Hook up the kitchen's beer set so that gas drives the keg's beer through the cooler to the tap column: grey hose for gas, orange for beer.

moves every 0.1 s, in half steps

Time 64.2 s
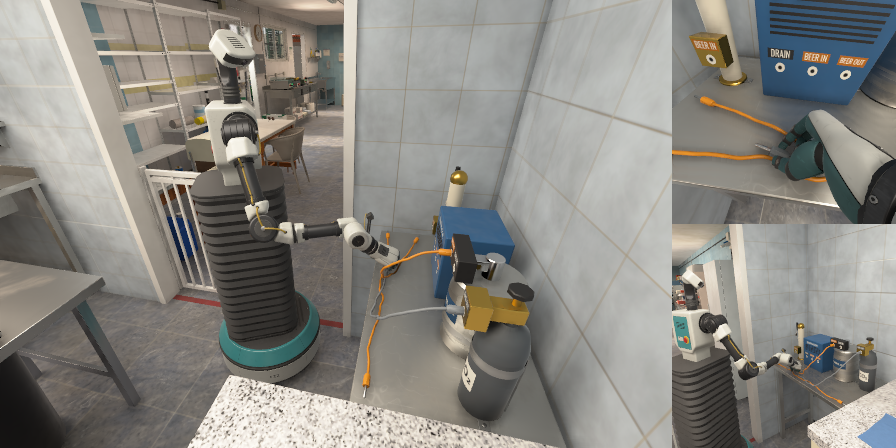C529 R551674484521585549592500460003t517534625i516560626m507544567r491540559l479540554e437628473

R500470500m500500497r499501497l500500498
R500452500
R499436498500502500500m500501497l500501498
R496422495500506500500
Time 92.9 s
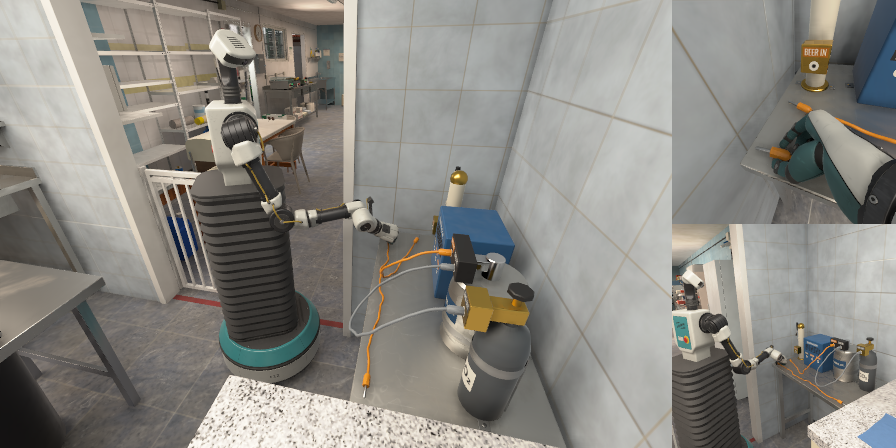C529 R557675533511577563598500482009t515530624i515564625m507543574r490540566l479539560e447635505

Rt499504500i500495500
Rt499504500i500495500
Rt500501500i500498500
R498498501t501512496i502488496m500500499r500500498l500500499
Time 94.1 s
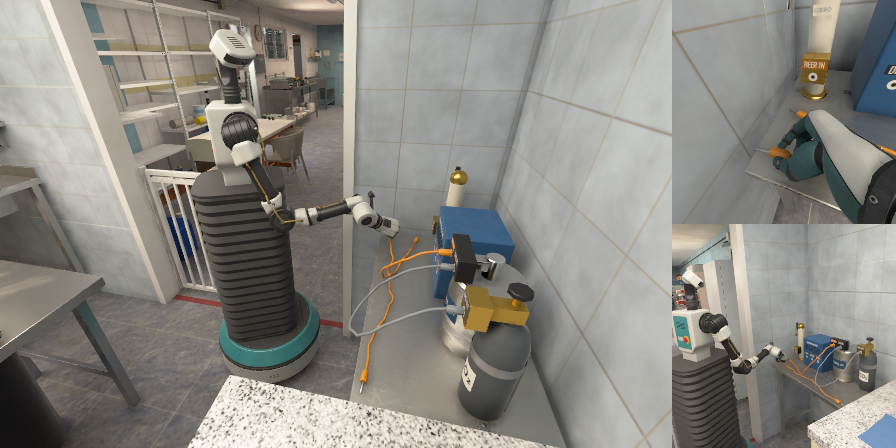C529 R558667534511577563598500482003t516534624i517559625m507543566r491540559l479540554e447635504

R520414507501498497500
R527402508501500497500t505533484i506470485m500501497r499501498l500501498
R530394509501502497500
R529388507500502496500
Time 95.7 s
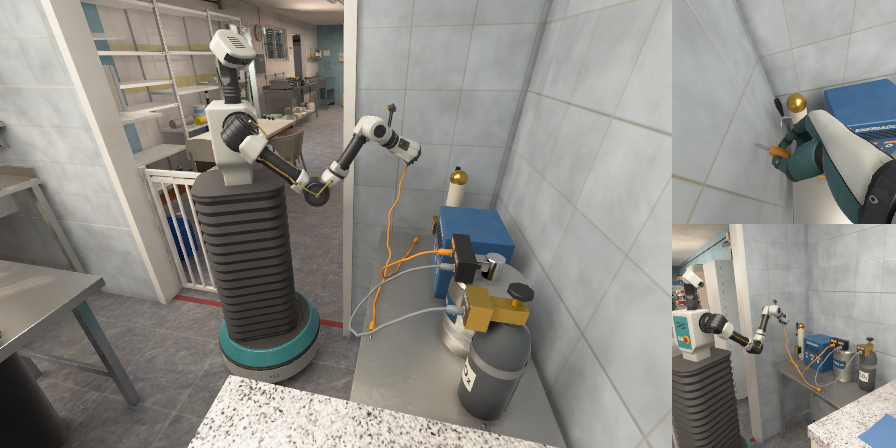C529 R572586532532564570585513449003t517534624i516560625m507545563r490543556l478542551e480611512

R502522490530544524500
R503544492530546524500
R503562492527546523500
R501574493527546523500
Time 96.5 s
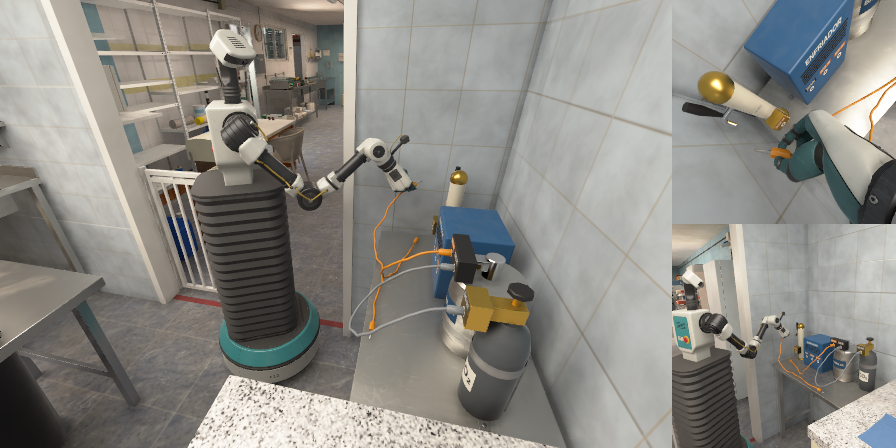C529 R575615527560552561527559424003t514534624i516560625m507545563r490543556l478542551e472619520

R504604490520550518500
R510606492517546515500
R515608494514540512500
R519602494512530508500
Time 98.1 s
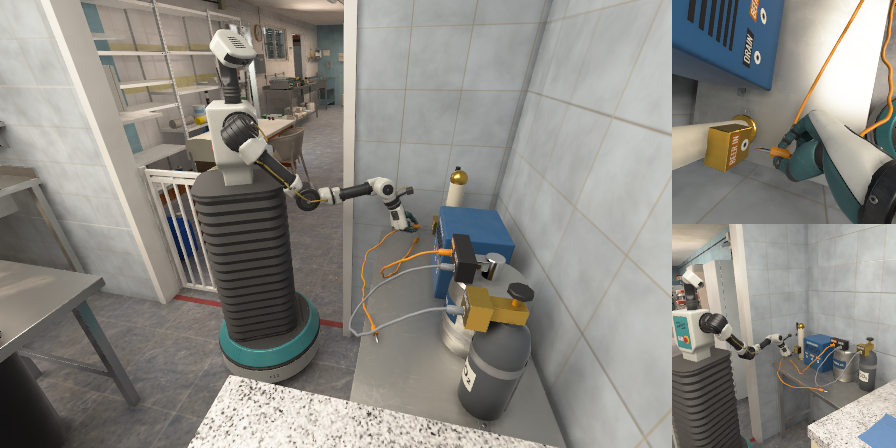C529 R582657523575553540484573433003t515534624i517560625m507545563r490543556l478542551e470621522

hold
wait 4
R498496501
R504494500502500504500
R508494499502502506500
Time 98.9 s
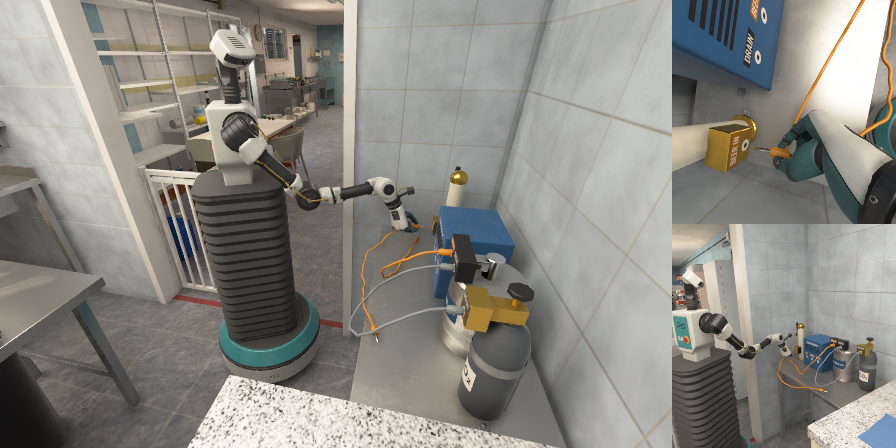C529 R583657523574553541484573434003t515534624i517560625m507545563r490543556l478542551e471620522

R510492498500502506500
R508494499500502506500
R508492499500502506500
R508494499t508532485
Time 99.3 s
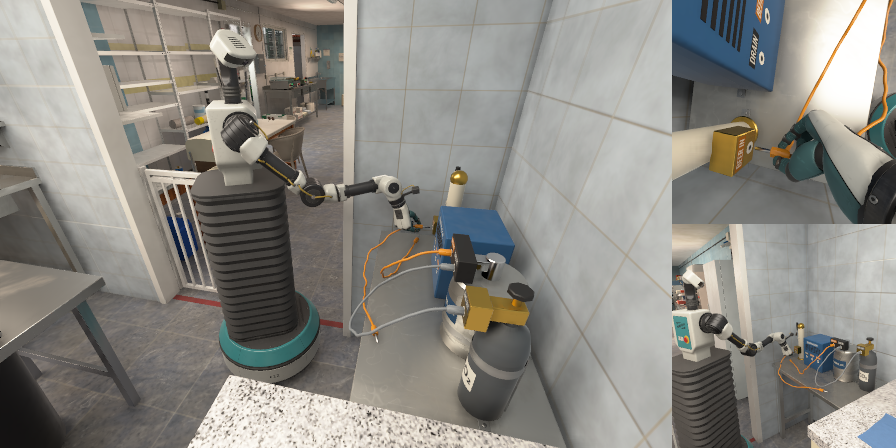C529 R585657522572557540479573435003t515534624i517560625m507545563r490543556l478542551e475616522

R508494499
R508496499
R508496499
R509494501
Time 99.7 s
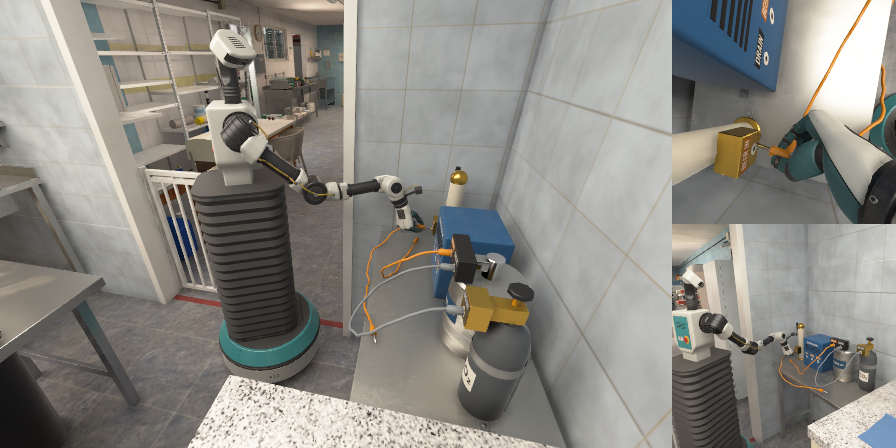C529 R587657522572557540479573435004t518534624i516559625m507545563r490543556l478542551e477614522

R509494501
R496496502
hold
Rt503532485
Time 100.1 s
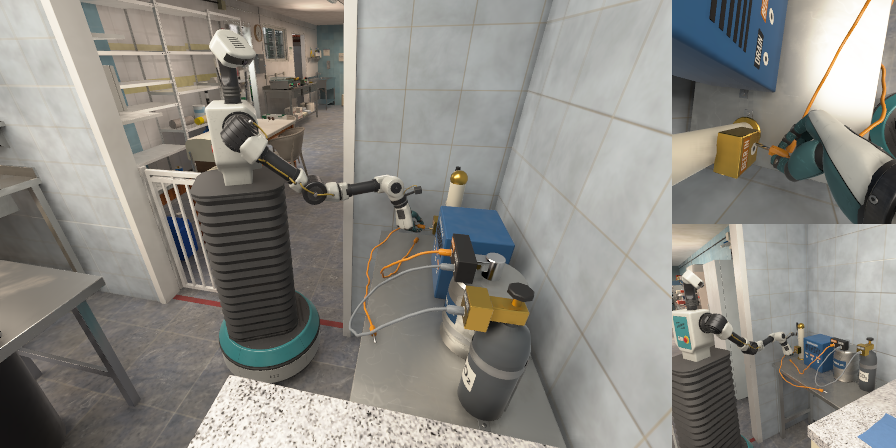C529 R587657522572557540479573435004t519534624i516559625m507545563r490543556l478542551e477614522

hold
hold
hold
hold
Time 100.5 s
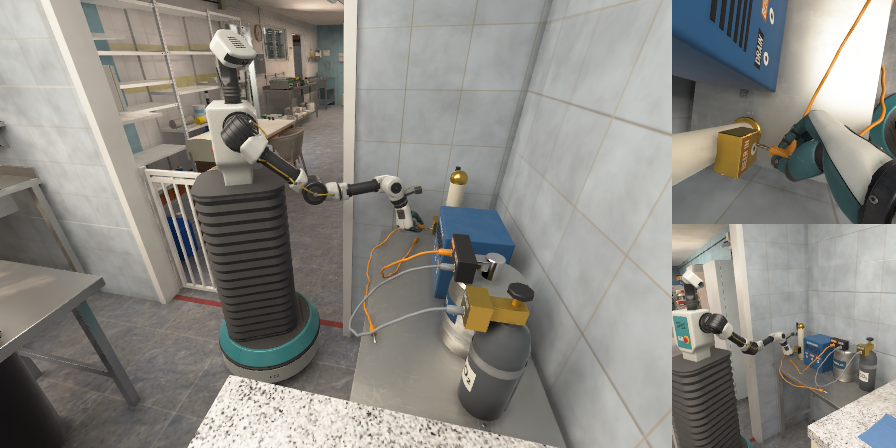C529 R587657522572557540479573435004t519534624i516559625m507545563r490543556l478542551e477614522

hold
R496494502499496498500
R494494502500488496500
R494496500500484494500
R496496500498484494500
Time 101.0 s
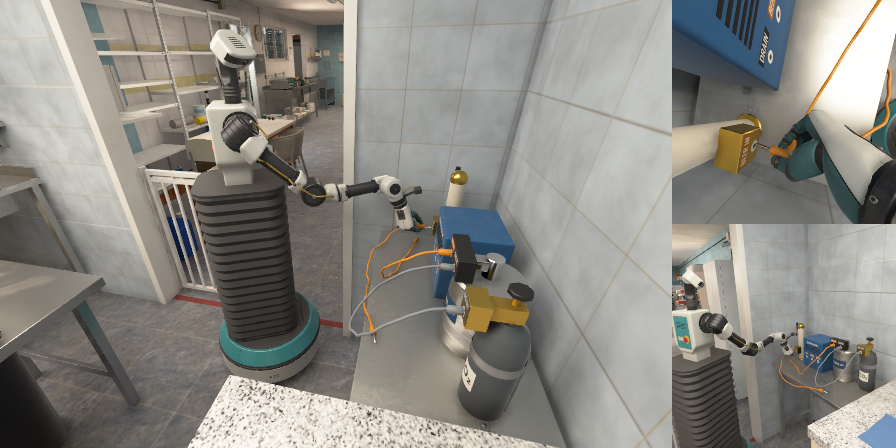C529 R587656522571555544484573434004t519534624i516559625m507545563r490543556l478542551e475616521

R496496500498488496500t502532485
R497496499498490496500
R498496501
R500496500
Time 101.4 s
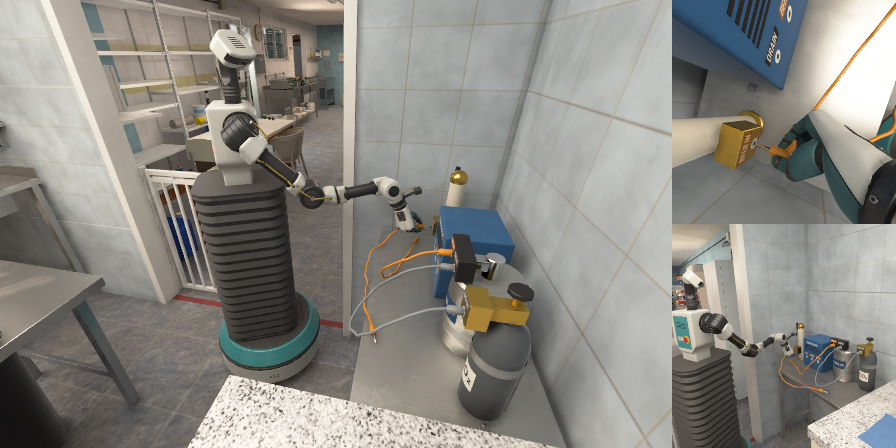C529 R586656522569554549492573432004t518534624i516560625m507545563r490543556l478542551e474617519

R503496501
R506496500
R508496499
R508496499
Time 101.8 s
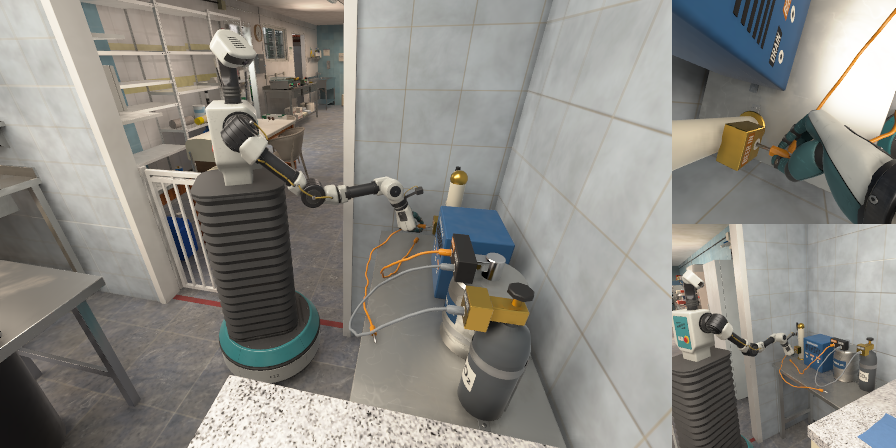C529 R588657522569554549492573432004t518534624i516560625m507545563r490543556l478542551e476616519

R504496500
hold
hold
Rt501532485
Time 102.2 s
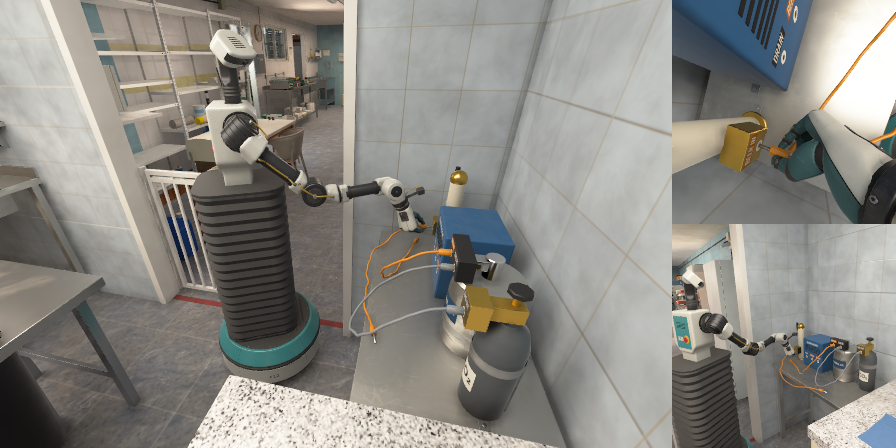C529 R589657521569554549492573432004t518534624i516560625m507545563r490543556l478542551e477615519

hold
hold
hold
R503492503
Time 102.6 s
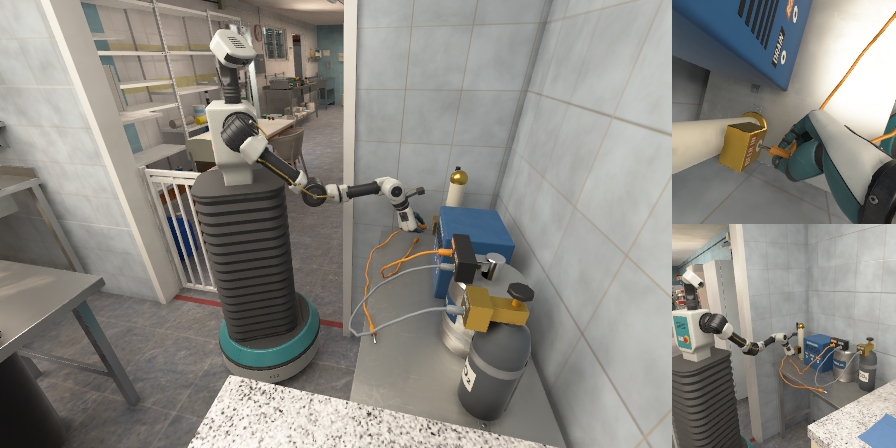C529 R589657521569554549492573432004t517534624i516560625m507545563r490543556l478542551e477615519

R509490501
R513488501
R513490501501498497500
R515490500
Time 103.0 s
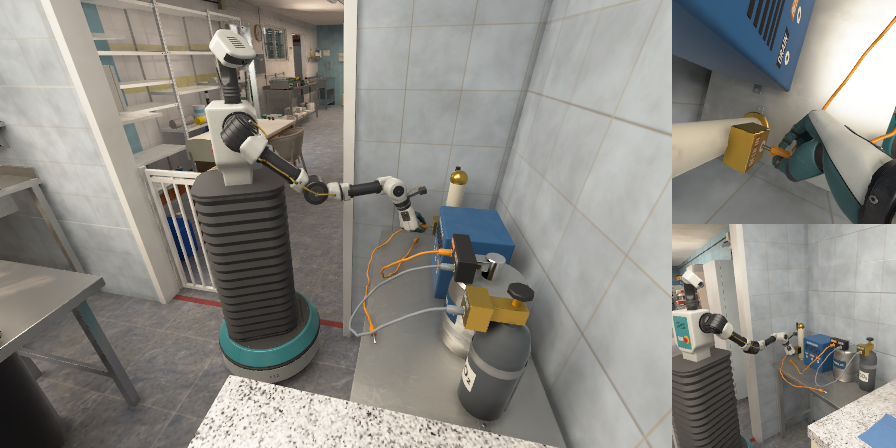C529 R590656521568554549491573432003t517534624i516560625m507545563r490543556l478542551e479612519

R517490499
R515490500
R512488502499500498500
R511488500
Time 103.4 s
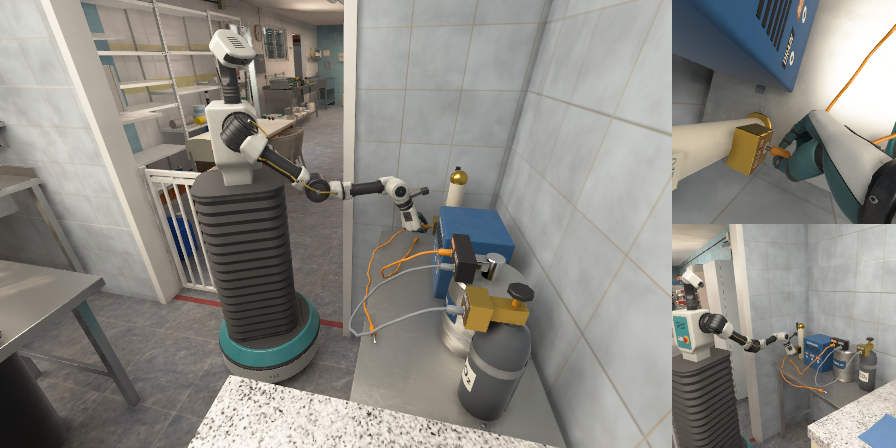C529 R592656521568554549492573432003t516535624i516560625m507545563r490543556l478542551e481610519

hold
hold
hold
R503492503t501516494i503483493
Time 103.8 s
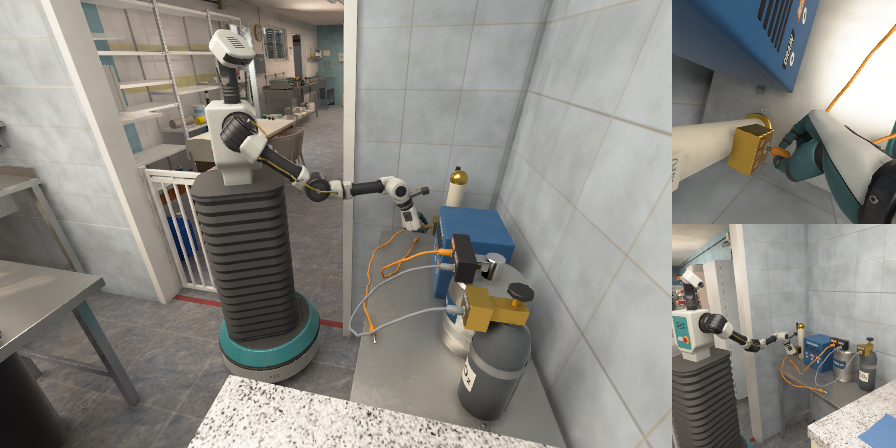C529 R592656521568554549492573432003t516535624i516560625m507545563r490543556l478542551e481610519

R499494503t501500500i500499500
R497498503t500498500i500502500
R493500505t500496500i500503500
R484500509t500496500i500503500
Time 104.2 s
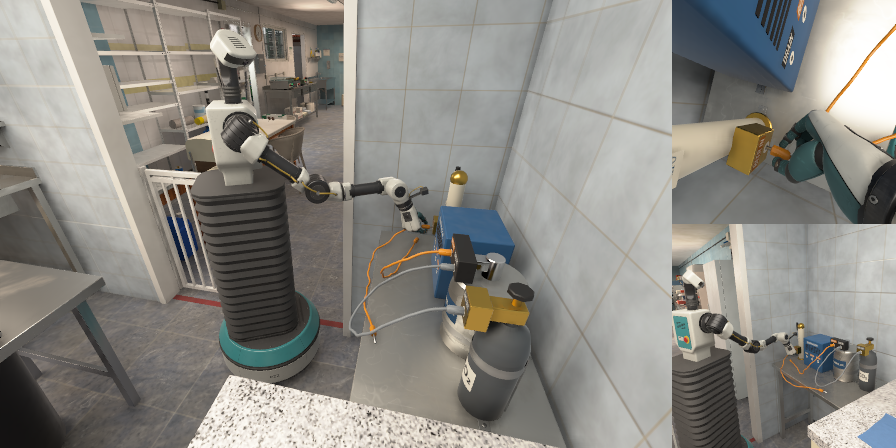C529 R592656521569553549493573432007t516532624i515564626m507545563r490543556l478542551e480611519

R476500510i500502500
R474500511
R476500510t500498500m500499505r500498504l501498502
R483500507m500498507r500499504l500499503
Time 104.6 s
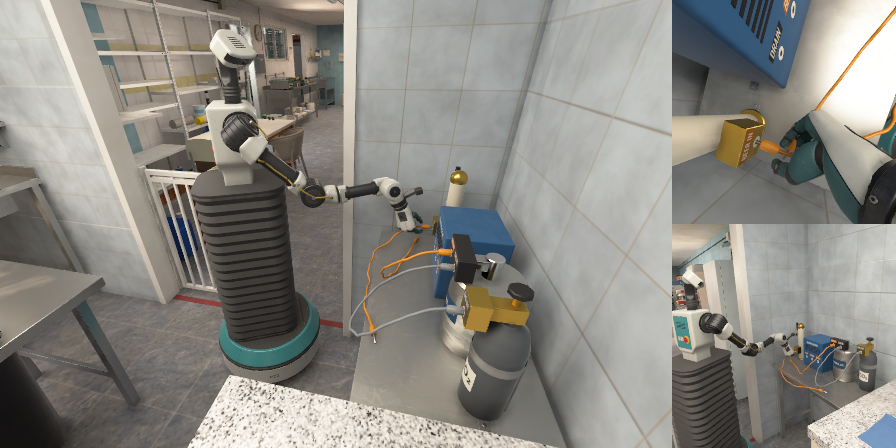C529 R587657523569553549493573432011t516529624i515566626m507544565r490542558l478541552e475616520

Rt499499500m499499508r500498507l501498506
Rl500499503
Rm500500505r500500504l501498503
Rm500500502r500500502l500499503
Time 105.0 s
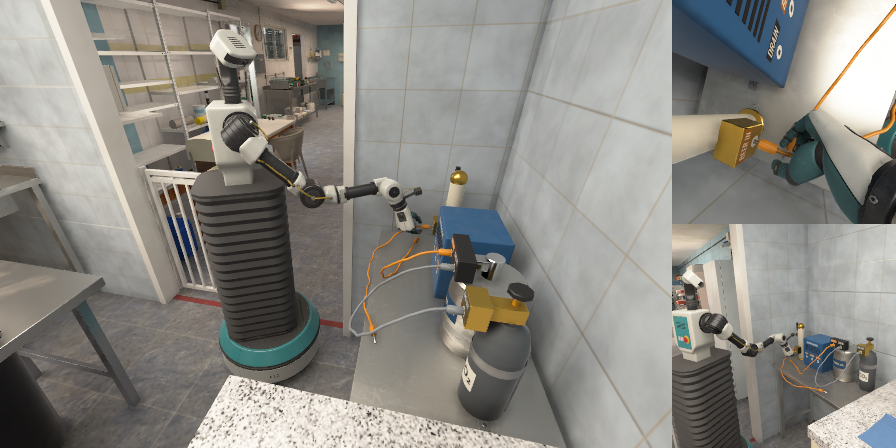C529 R587657523569553549493573432012t515528624i515566626m506543573r490541564l479539557e475617520

Rt500504500i500494500m500500502r500500503
hold
Rt500504500i500494500m500500501
Rt500504500i501494500
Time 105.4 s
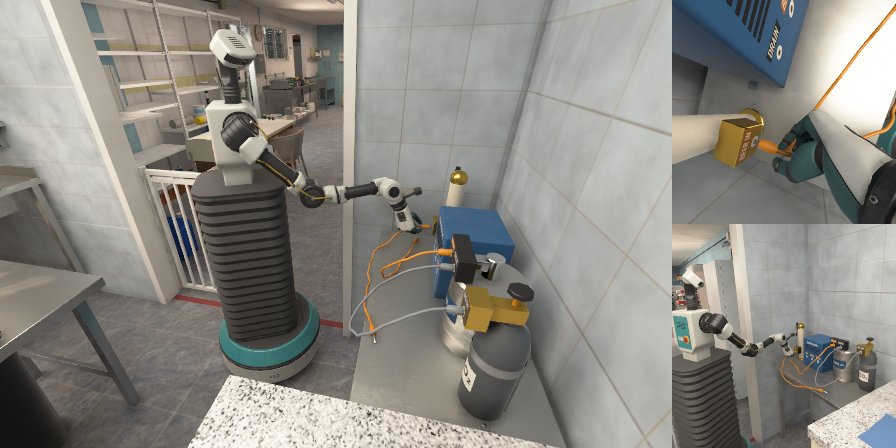C529 R587657523569553549493573432005t515532624i515560626m506543574r490540566l478539559e475617520

Ri501494500
Rt500504500i501494499
Rt500504500i500499499
R499494503t500504500
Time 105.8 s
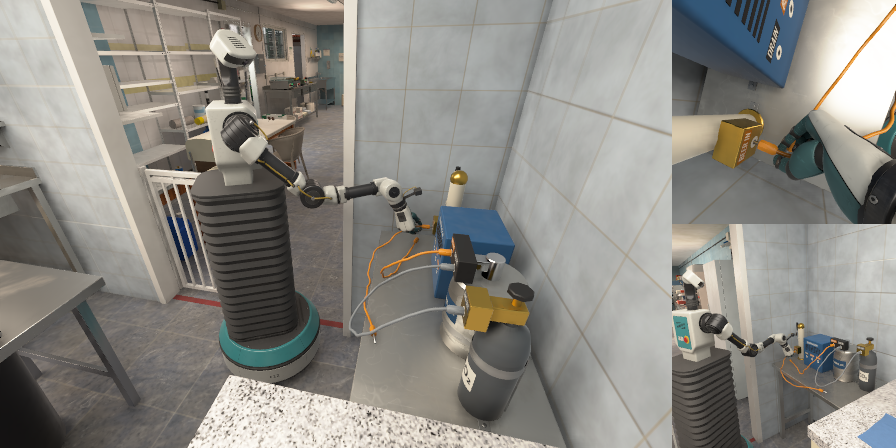C529 R587658523569553549493573432000t515536624i516556626m506543574r490541566l478539559e475617520

Rt500504500
Rt500504500
Rt500505500i500499500
Rt500505500
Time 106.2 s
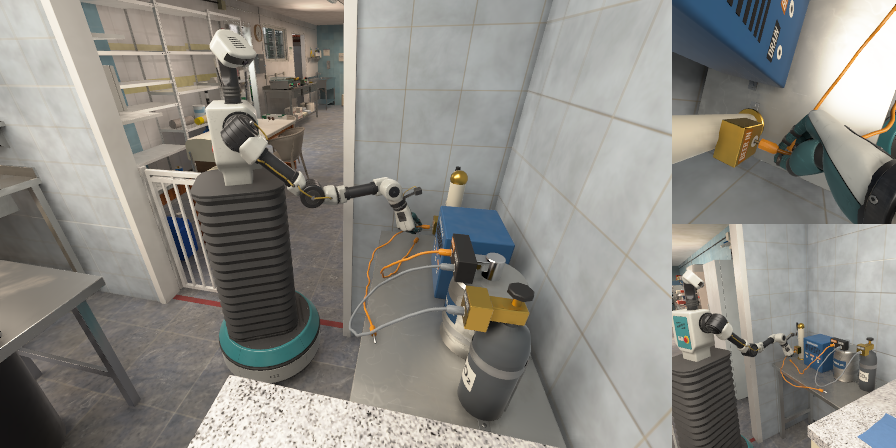C529 R587657523569553549493573432000t515539625i516559626m506543574r490541566l478539559e475617520

Rt500506500
Rt500507499
Rt501510496i502488496r500500499
Rt503525488i505473488m500500497r500500497l501501498
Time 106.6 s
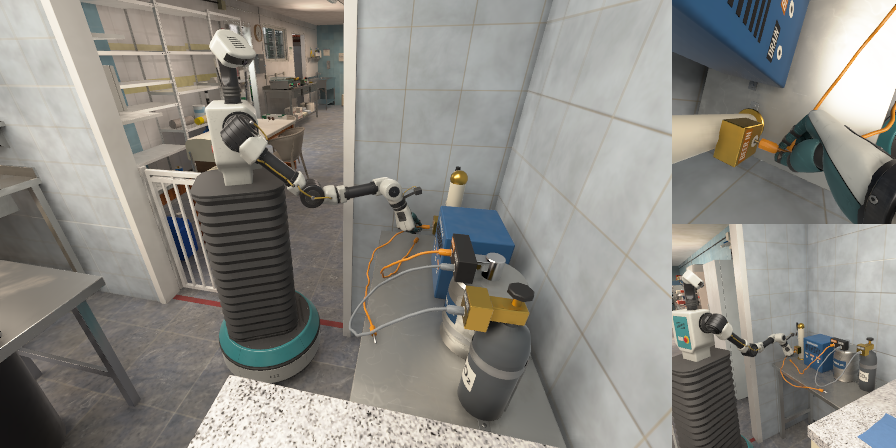C529 R587657523569553549493573432000t515542625i516559626m506543574r490541566l478539559e475617520

Rt505537478i508461478
Rt504532483i507466483m500500497r500500497l501501497
R502494499t503526488i505473488m500500497r500500497
R508492499t504530485i506469485m500500497r500500497l500500498
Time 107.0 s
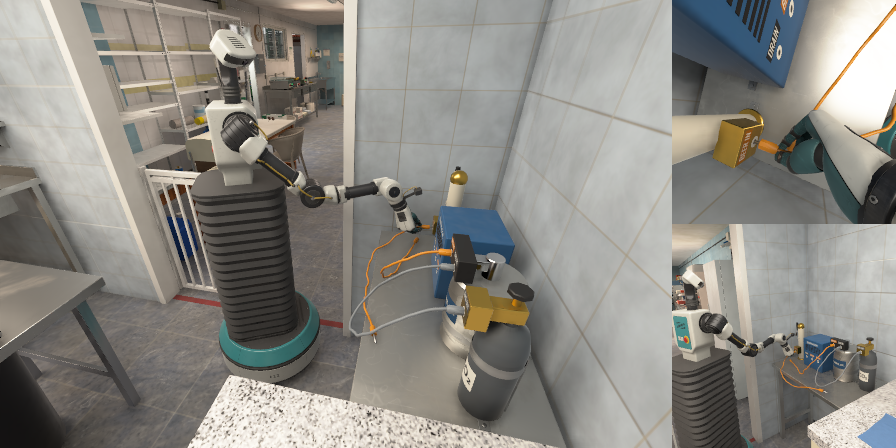C529 R587657523568554549492573432000t515542625i516557626m506544570r490541562l479540556e475616520

R514488498t504534482i507466482m500500497r500500497l500500498
R518484497t505537479i508463479m500500497r500500497l500500498
R524482494t506540476i509460475m500500497l500501498
R528480495m500500497r500501497l500501498
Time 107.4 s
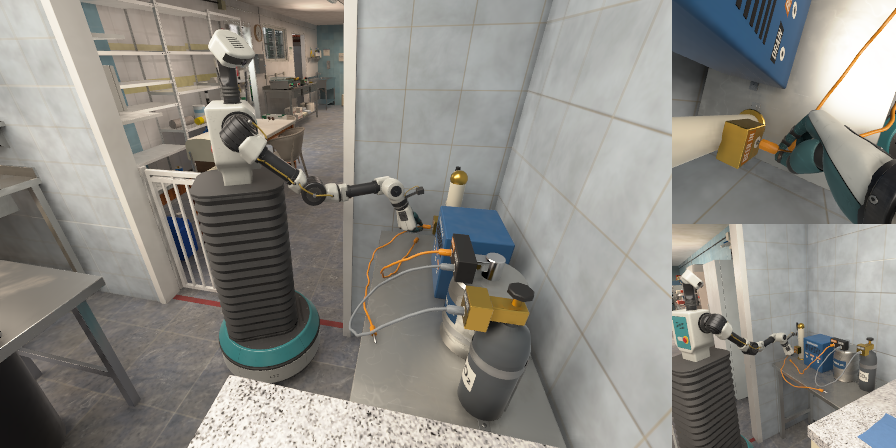C529 R588657523568554550492573432000t515542624i516557626m506544566r490541559l479540553e477614520

R530480494m500500497l500501498
R530480494
R530480494m500501498r499501499l500501499
R532478493
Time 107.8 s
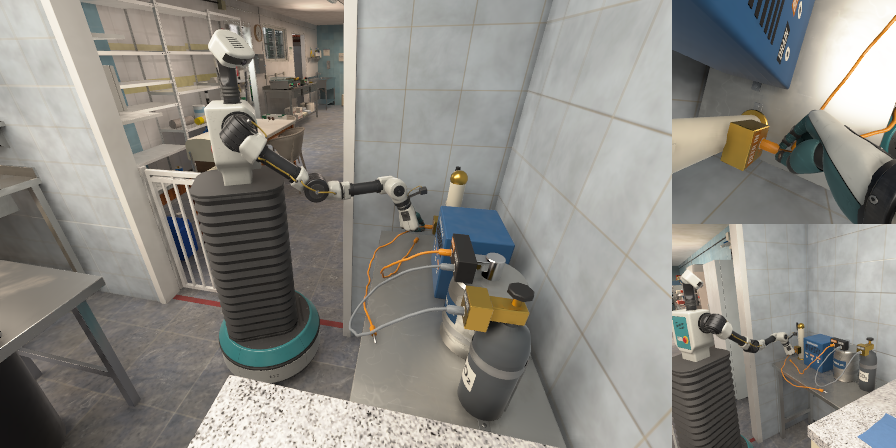C529 R590657522567555550491573432000t514543624i516558626m507545563r490542557l478542551e480611520

R536478492r499501499
Rr500501499
R526484494
R511492495
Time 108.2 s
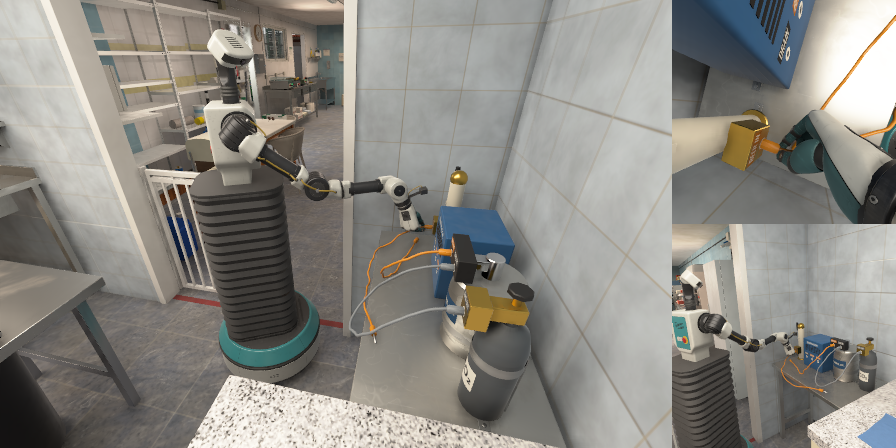C529 R590657522567555550491573432000t513545623i516559626m507545563r490543556l478542551e481610520

R502498499
R496500500
R494498500
R494496502
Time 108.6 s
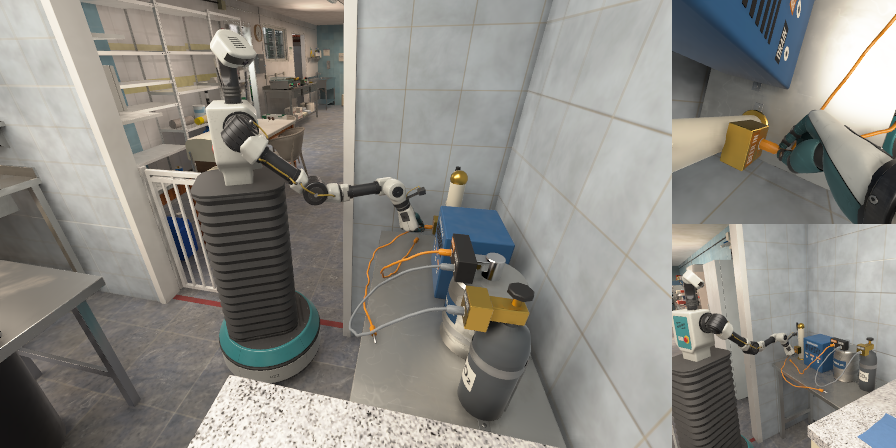C529 R590657522569553549492573432000t514547623i516558626m507545563r490543556l478542551e478614520

hold
hold
Rt506530482i508463479m500500501r500500501
R494496500t503512493i504480490m500498503r500499504l500500502
R493496499t501488500i500501498m500498508r500498508l501498504
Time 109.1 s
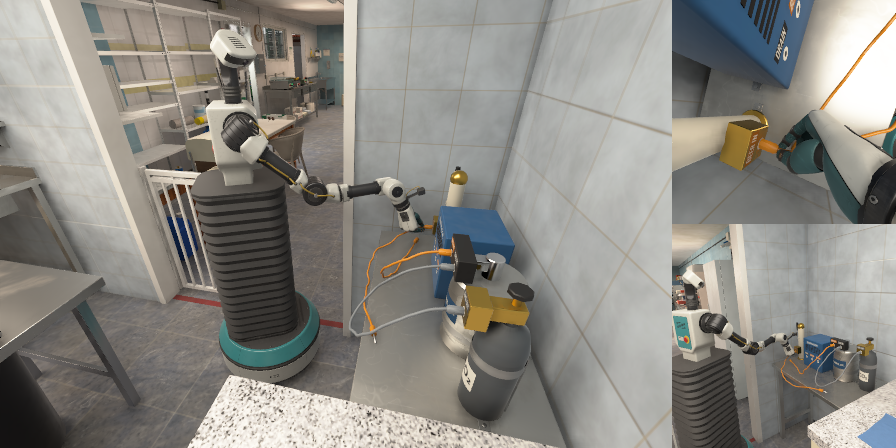C529 R590657522569553549492573432000t515544623i517558626m507544565r490542558l478542552e477614520

R493494499t501480502i499510500m500499509r500499506l501497507
R489490494t500481501i498511500
R484486492t500488501m500501503r500500502l500499504
R472480486t500496500i500502500m500500502r500500502
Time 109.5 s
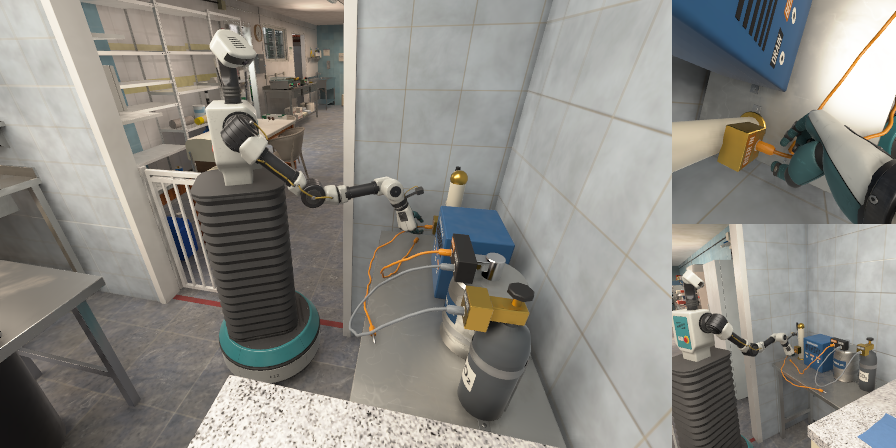C529 R588656521569553549493573432015t515525624i515568625m507543573r490541564l479539558e476616519

R461472479497496499500t500501500
R451462471487484499500i500499500r500499501
R443458467473472498500r500499501
R443458467464464498500
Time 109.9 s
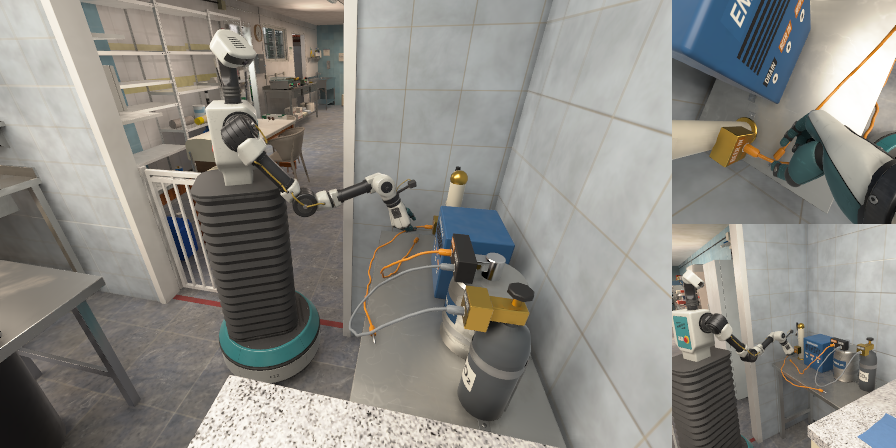C529 R577649515562559551503563423014t515526624i515568625m507543574r490540566l479539559e468623514

R445462471461460499500
R449462471459458500500
R447466472458458502500
R447468472458458502500
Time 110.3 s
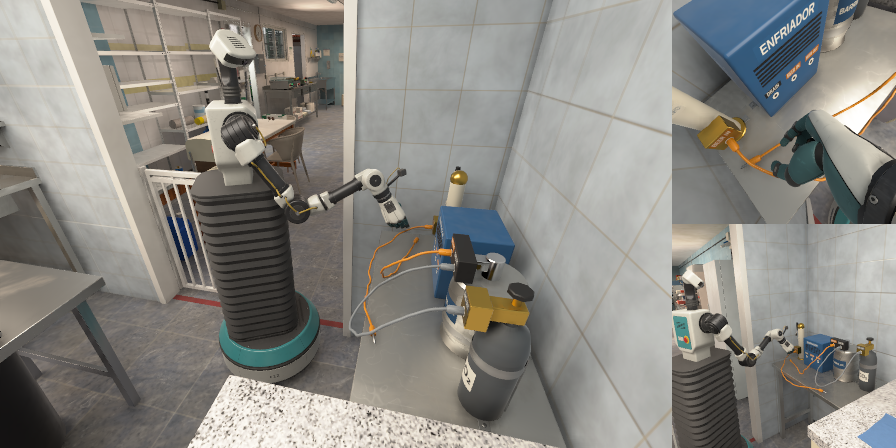C529 R565643508547574548528539412014t515526624i515568625m507543574r490540566l479539559e461628509

R445470473457458505500
R442472470455460506500
R440476466456462508500
R437482459454462510500
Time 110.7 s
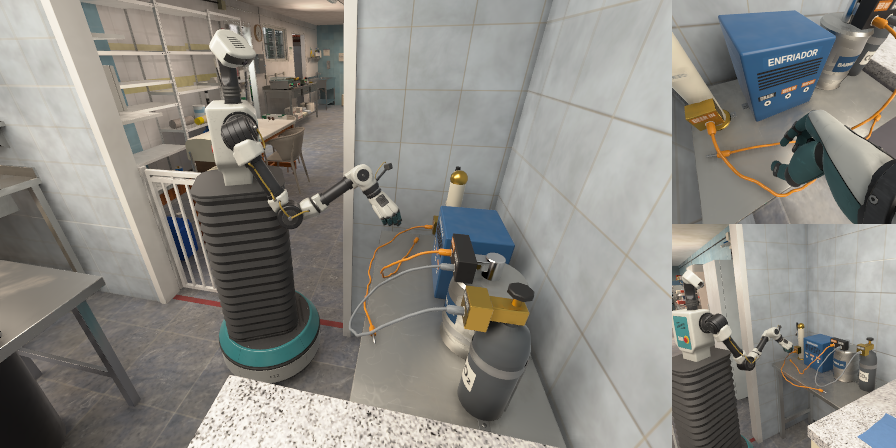C529 R555639502533588535549515414014t515526624i515568625m507543574r490540566l479539559e455631504

R435486453455464512500
R431492449454466515500
R429498445453470517500
R429506439453472522500
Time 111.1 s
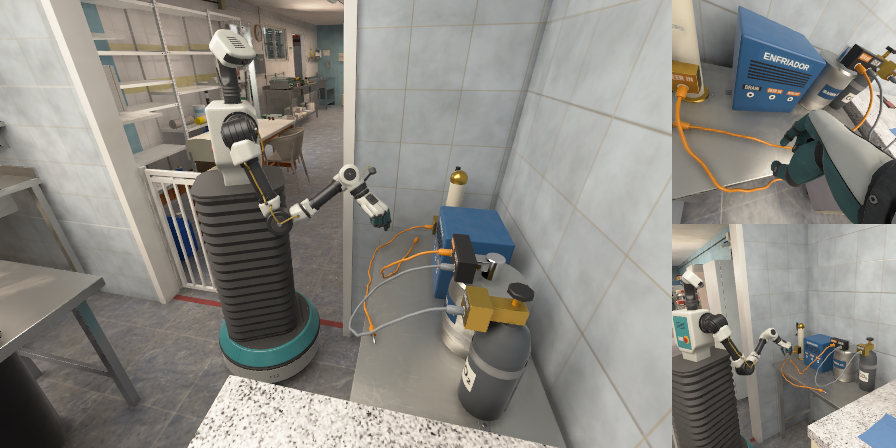C529 R538638488516598507570493429014t515526624i515568625m507543574r490540566l479539559e446634496

R430510431452474524500
R432516424452476526500
R433520422452480526500
R436522418452482526500
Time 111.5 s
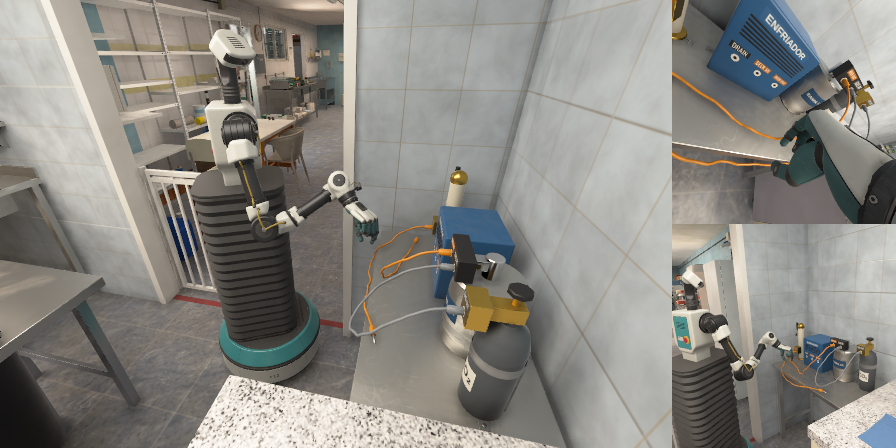C529 R524642470499597474582486445014t515526624i515568625m507543574r490540566l479539559e435634483

R437520416453482528500
R441516414453482528500
R443514411451482529500
R449512409451482527500
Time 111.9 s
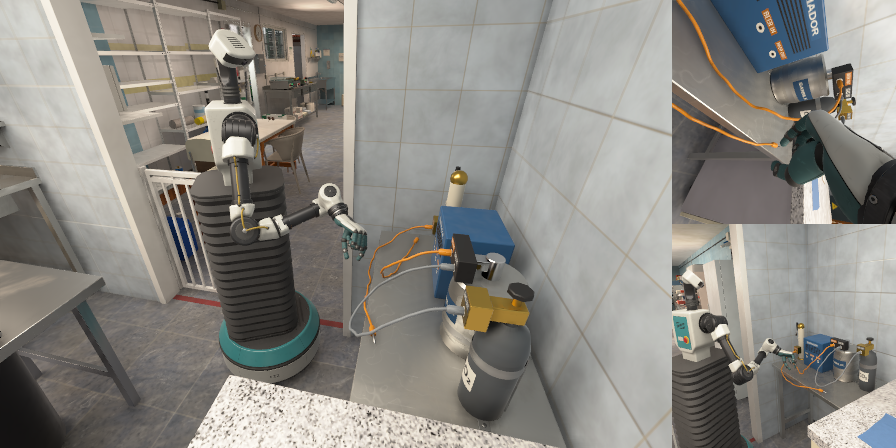C529 R512645453488583446591487459014t515526624i515568625m507543574r490540566l479539559e422628467

R458512405451480523500
R470518402453478517500
R484526398458474509500
R495536398470472502500
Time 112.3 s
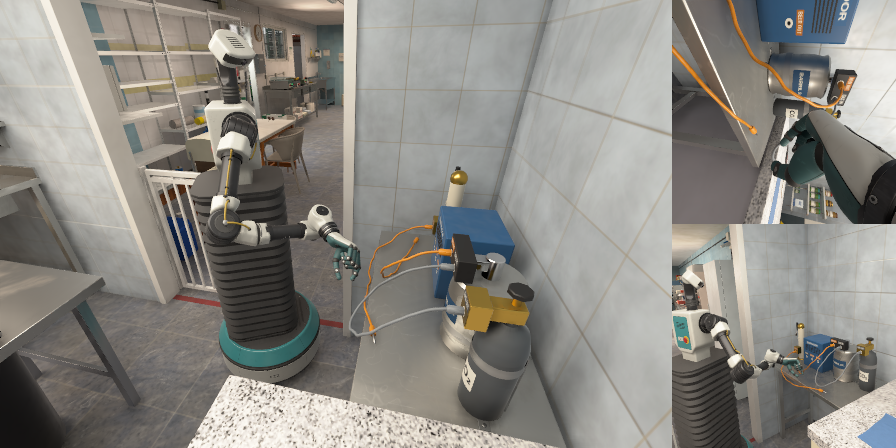C529 R506649428492557418598488482014t515526624i515568625m507543574r490540566l479539559e412613450

R505546398482470499500
R514552403497472503500
R523552408507476512500
R542540429516486517500
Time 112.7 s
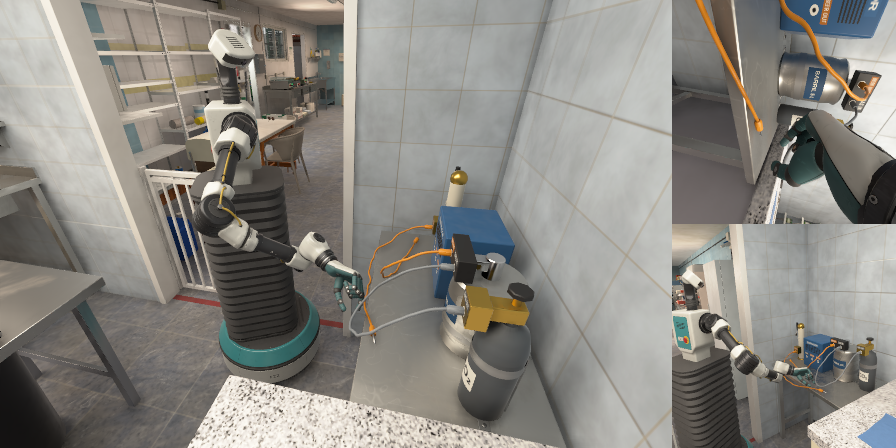C529 R510661408504556417600493500014t515526624i515568625m507543574r490540566l479539559e413597438

R557530450520496518500
R562518477522496512500
R556510494519494505500
R542504502513496501500
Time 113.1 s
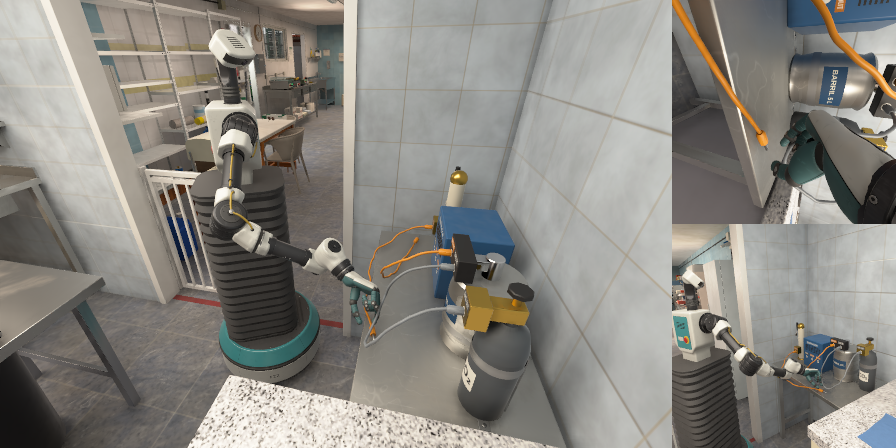C529 R521665402501567426600500502014t515526624i515568625m507543574r490540566l479539559e421603442

R528500506511496500500
R513498505
hold
hold
hold
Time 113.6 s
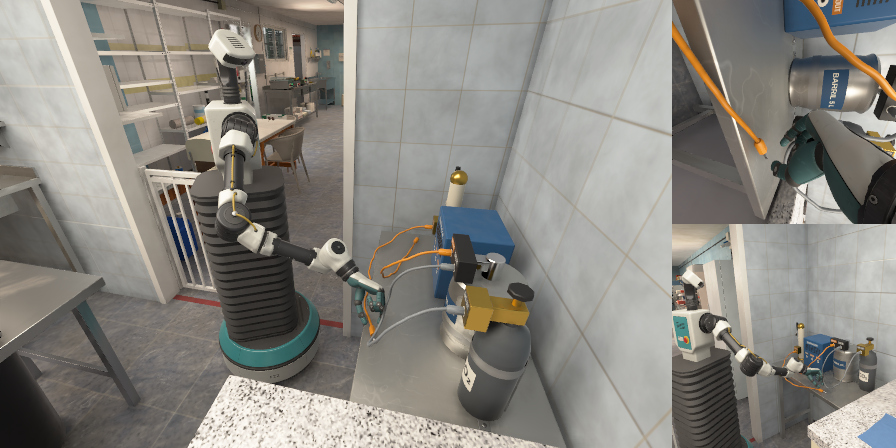C529 R524666403503570428600500504014t515526624i515568625m507543574r490540566l479539559e423605443

hold
hold
R501496502
hold
Rr500500501
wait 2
R502512506500502500500
R504528509r500501500
